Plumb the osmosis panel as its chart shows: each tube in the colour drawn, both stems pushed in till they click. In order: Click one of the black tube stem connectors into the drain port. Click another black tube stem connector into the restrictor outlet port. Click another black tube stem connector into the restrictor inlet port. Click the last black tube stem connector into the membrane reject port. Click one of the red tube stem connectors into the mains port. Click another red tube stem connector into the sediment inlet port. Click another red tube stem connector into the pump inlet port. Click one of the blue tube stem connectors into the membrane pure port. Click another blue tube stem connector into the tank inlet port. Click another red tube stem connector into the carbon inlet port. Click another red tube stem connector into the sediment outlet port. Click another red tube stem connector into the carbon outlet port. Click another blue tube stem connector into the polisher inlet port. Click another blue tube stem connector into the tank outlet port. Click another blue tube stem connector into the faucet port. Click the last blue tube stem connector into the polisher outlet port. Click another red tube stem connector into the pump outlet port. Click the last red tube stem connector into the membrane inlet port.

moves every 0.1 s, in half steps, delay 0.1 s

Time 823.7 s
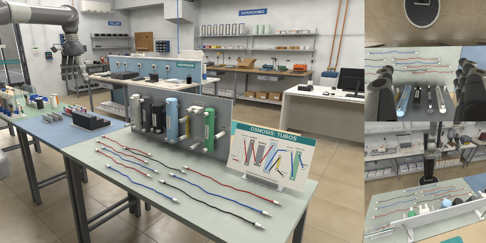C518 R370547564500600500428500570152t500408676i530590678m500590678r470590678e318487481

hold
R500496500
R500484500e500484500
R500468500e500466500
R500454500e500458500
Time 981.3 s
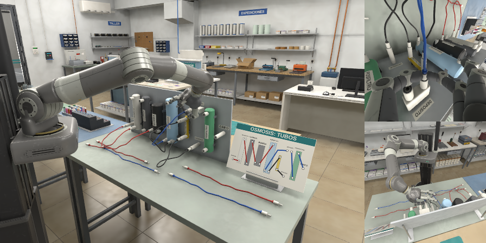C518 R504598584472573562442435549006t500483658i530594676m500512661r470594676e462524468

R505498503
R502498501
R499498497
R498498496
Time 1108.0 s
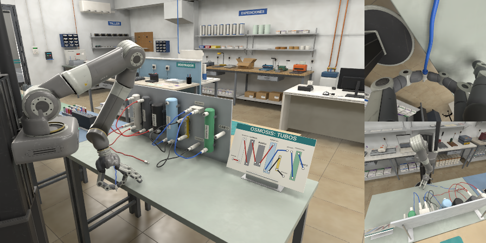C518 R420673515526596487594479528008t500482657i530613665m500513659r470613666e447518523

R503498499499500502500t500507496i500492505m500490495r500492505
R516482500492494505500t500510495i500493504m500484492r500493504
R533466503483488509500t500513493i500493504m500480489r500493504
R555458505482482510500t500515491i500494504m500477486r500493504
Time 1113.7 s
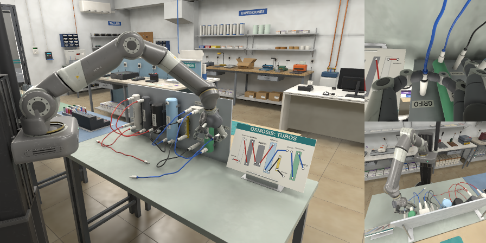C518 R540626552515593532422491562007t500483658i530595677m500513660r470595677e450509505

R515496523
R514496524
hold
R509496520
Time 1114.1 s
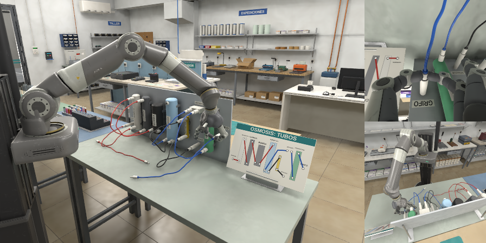C518 R541626553515594532422491562007t500483658i530595677m500513660r470595677e451510505

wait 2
R508496514
R507498509
R504498505
R501498503
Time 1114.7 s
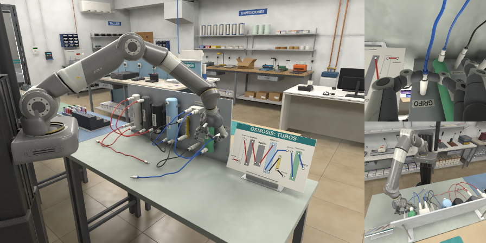C518 R541626553515593532422491562007t500484658i530595677m500513660r470595677e451510505

R499498502
R497498498
R498498496
hold
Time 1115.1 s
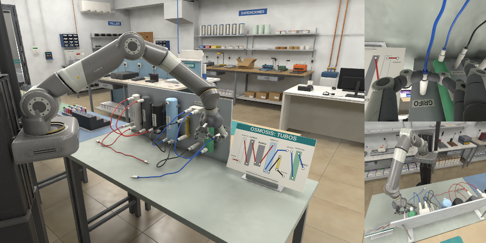C518 R541626553515593533422491562006t500483658i530595677m500513660r470595677e451509505

hold
R498498499t500512493m500481489
R500498500t500499500m500499500
R501498503t500498500m500501500
R501496498t500497500m500503500
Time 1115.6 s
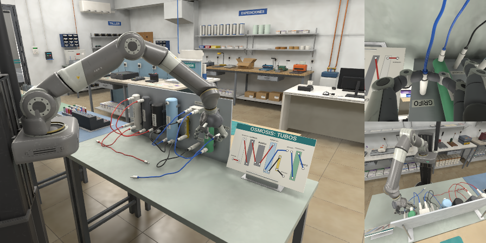C518 R541626553515593533422491562007t500483658i530595677m500513660r470595677e451509505

R496484484498496503500t500497500m500503500
R488472461497490510500t500494499i500508496m500507499r500508496
R483472427494476518500i500517491m500506500r500517491
R479482402493462524500t500497500i500521487r500521487
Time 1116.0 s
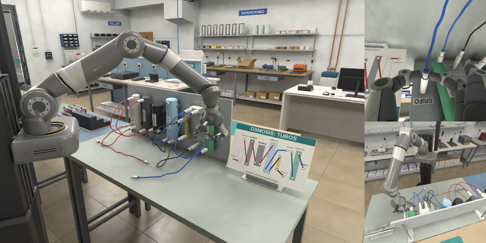C518 R540623549511594532420490560015t500479658i530596676m500518660r470596676e450508503

R468484393498456520500t500499500i500518487r500518487e522506432
R455478396503454511500i500513490r500510492e505482429
R440470401503452502500i500509493r500509493e484458437
R429470409505452496500i500505496e469442442
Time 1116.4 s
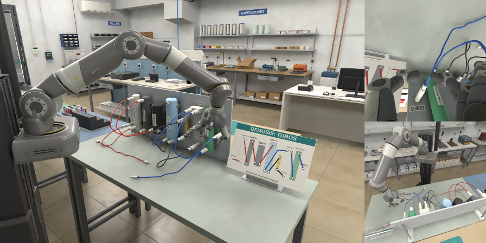C518 R533618527490595530408480533023t500476658i530619662m500522660r470615665e453506490

R418476423509452489500e454430445
R409482434512450484500i500501499r500504496e444428446
R404490450514450480500e439434445
R404498466516452477500e440444448
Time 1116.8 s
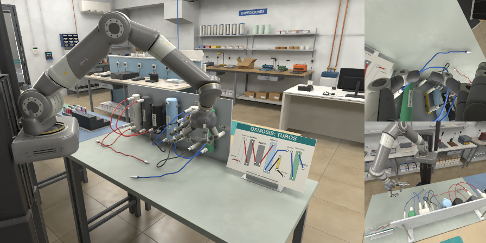C518 R515613510488594531401489495023t500476658i530624658m500522660r470622659e443491477

R402510481518454478500e448456450
R402516493519454479500i500502498
R403526503521452480500
R402534512520450482500
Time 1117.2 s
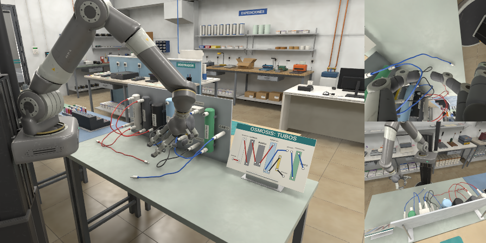C518 R494614505492591540409509460023t500476658i530623658m500522660r470625657e431481466

R402542523518450485500
R404550532513452489500
R408556538508452495500
R413560544499452497500e536524529
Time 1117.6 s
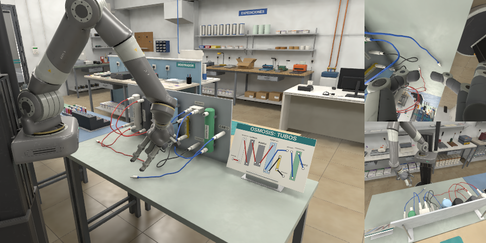C518 R472624510486587548431527432023t500476658i530623659m500522660r470625657e430481459

R422562549488456500500e539522567
R428560550480458502500
R440556546477462503500
R453550540474470501500
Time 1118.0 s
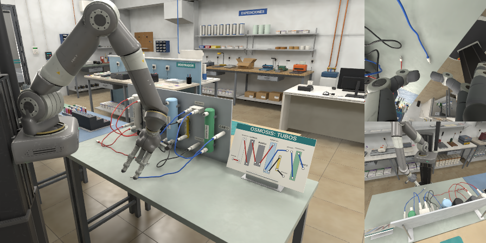C518 R454637520471589535459522411023t500476658i530623659m500522660r470625657e438487470

R458550536473472498500
R466556533476474497500
R471564529476478497500
R477562523480484498500
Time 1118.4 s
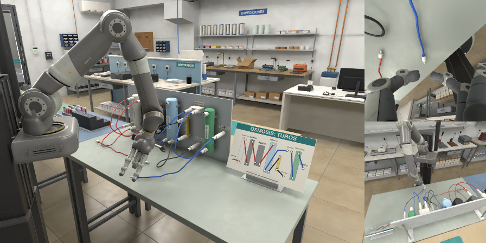C518 R444649528466593511480505402023t500476658i530623659m500522660r470625657e442493495

R485550514488490497500e497536575
R495534504495496497500e496524549
R498516499
hold
